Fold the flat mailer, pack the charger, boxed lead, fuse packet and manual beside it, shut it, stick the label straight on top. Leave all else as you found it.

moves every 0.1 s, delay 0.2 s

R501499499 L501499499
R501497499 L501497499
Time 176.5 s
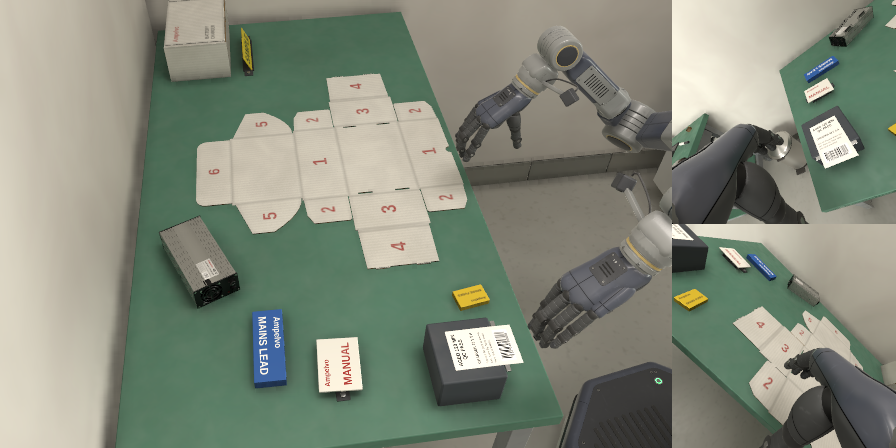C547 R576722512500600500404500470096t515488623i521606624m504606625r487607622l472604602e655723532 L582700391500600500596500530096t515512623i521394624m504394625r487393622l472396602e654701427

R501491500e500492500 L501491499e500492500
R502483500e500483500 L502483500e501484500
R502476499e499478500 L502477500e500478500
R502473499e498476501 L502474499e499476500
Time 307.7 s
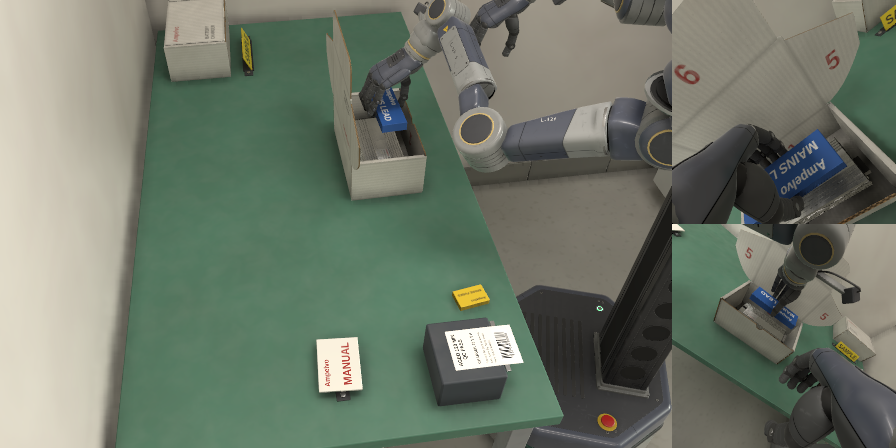C547 R583703573501600499401501487050t515514624i521579626m504579625r488580621l473582609e664687617 L522717546500600500599500516050t516485624i521419625m504420625r487421622l472410609e561685474

L501499499
hold
hold
L501499498
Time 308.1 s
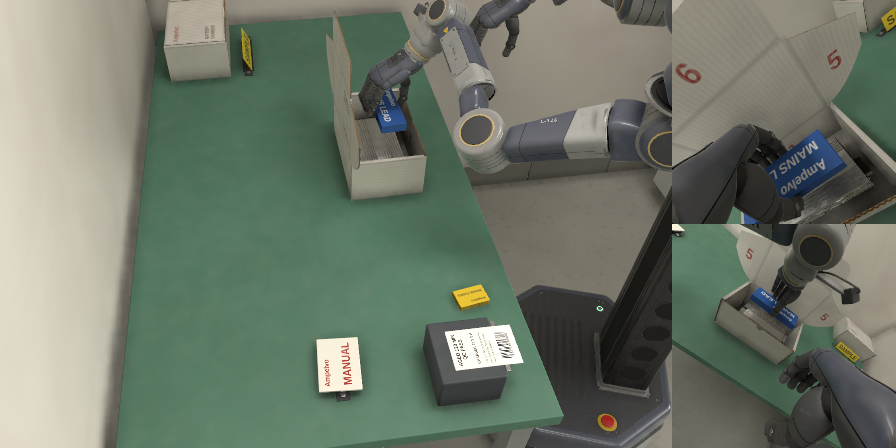C547 R582703573501600499401501487050t515514624i521579626m504579625r488580621l473582609e665687617 L522717545500600500599500516050t516485624i521419625m504420625r487421622l472410609e561685474

hold
hold
hold
L494517497
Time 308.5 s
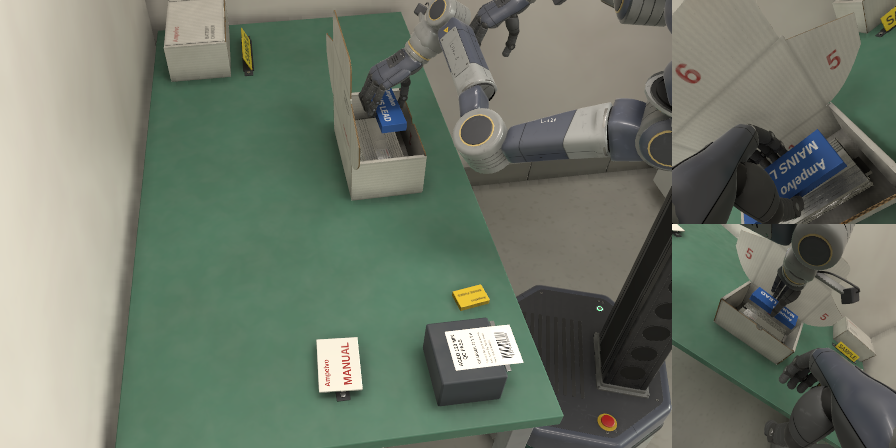C547 R582703573501600499401501487050t515514624i521579626m504579625r488580621l473582609e665687617 L522717545500600500599500516050t516485624i521419625m504420625r487421622l472410609e561685473

L488534495
L491538495
L498533498
L501525499
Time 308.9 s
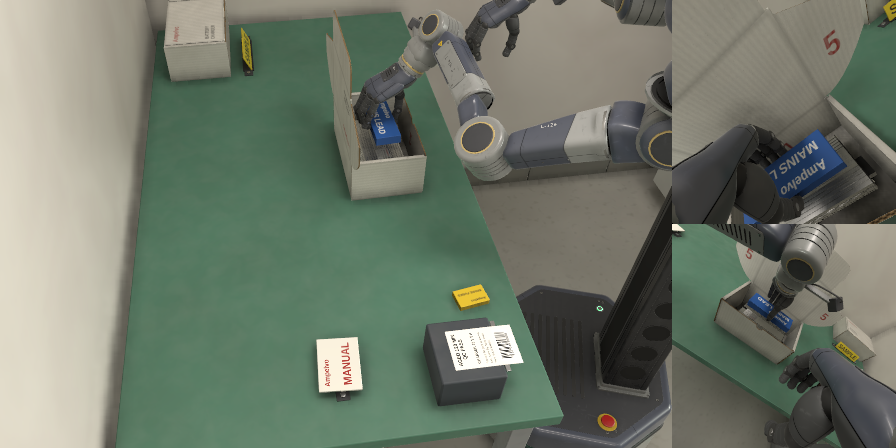C547 R582703573501600499401501487050t515514624i521579626m504579625r488580621l473582609e665687617 L519728544500600500599500516050t516485624i521419625m504420625r487421622l472410609e563691472

L502515499
L501506499
hold
hold
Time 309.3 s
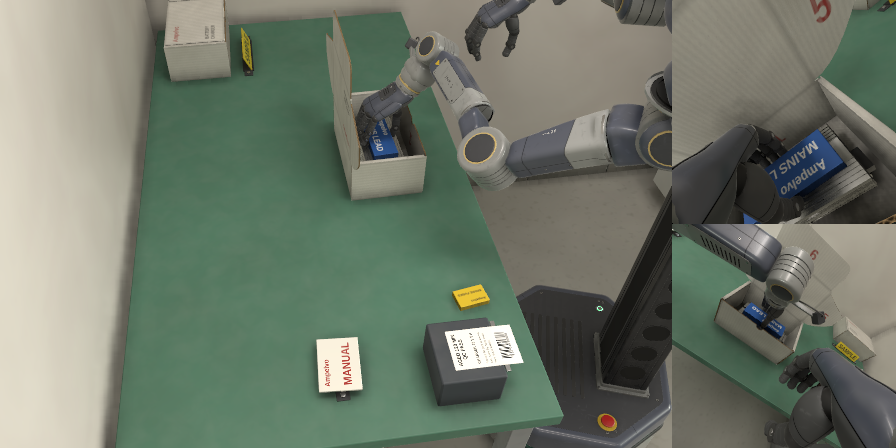C547 R583703573501600499401501487050t515514624i521579626m504579625r488580621l473582609e665687617 L519737544500600500599500516050t516485624i521419625m504420625r487421622l472410609e565694471

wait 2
Lt500491499i500503500m501504500
L501498499t500497500i500501500m500501500r500501500
Lt500501500i500499500m500499500r500499500l500499500
L501497499t500502500i500498500m500498500r500498500l500498499
Lt500503500i500496500m500497500r500496500l500496499e497495500
Lt500504500i500495500m500496500r500495500l500495498
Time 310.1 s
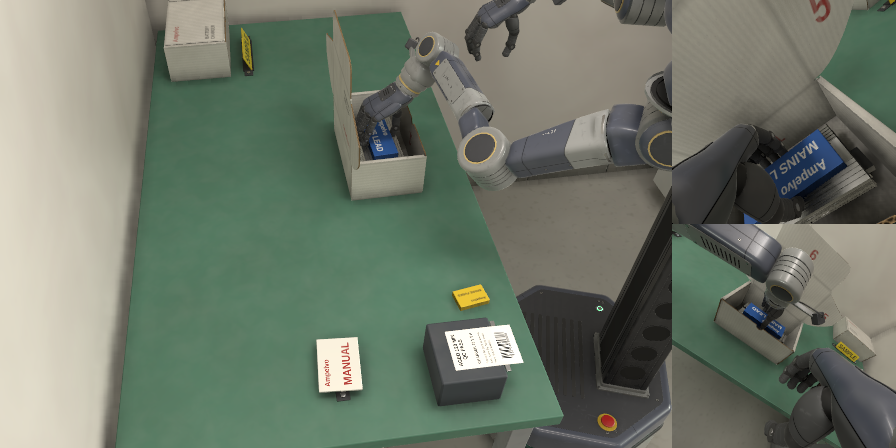C547 R582703573501600499401501487050t515514624i521579626m504579625r488580621l473582609e665687617 L519736544500600500599500516053t516487625i521419626m504419626r487420622l472410609e565694472

L500498498t500512500i500489500m500489500r500488500l500492497
L501496498t499511500i500491500r500489500l500493497
L501490499l500496498
L501482499l499500500
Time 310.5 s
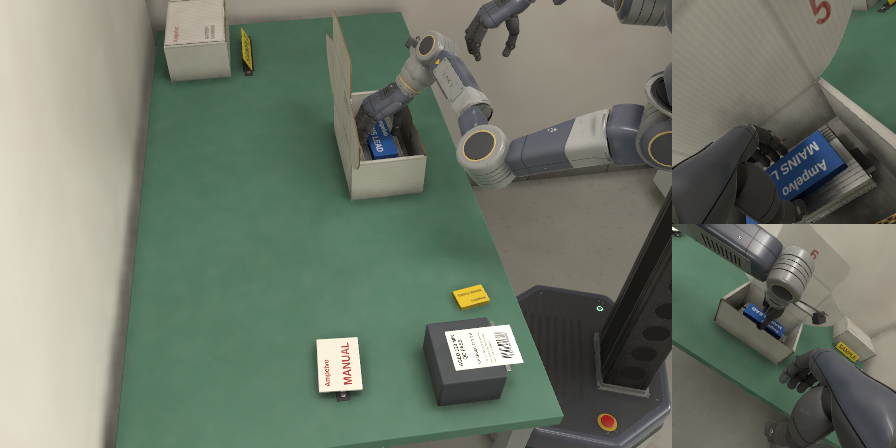C547 R583703573501600499401501487050t515514624i521579626m504579625r488580621l473582609e665687617 L519736544500600500599500516068t516494625i521410626m504411626r487411622l473404606e564693471

L503469499l500503502
L505460498
L511463490500503501500
L516471480499506503500
